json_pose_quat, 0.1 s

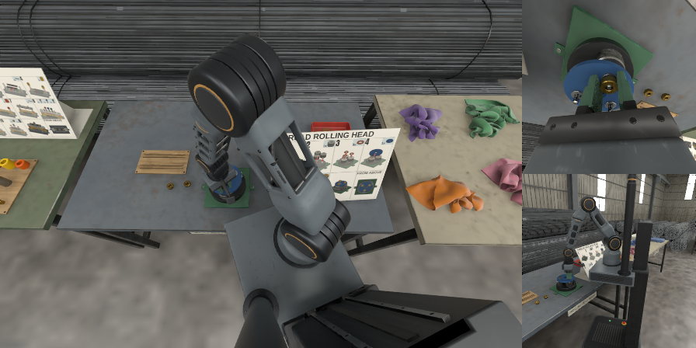R 335 168 114, -1 0 -100, -30 95 0, 26. Base. Head -20 63. Camera -1 144 800, 43 -16 -89, -34 -94 0
{"arm": {"position": [0.335, 0.168, 0.114], "rotation": [0.003, 0.153, -0.988, 0.000], "gripper": 0.026}, "base": [0.000, 0.000, 0.000], "head": [-0.351, 1.095]}

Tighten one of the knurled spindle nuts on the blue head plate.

{"arm": {"position": [0.336, 0.168, 0.114], "rotation": [0.003, 0.152, -0.988, 0.000], "gripper": 0.000}, "head": [-0.350, 1.092]}
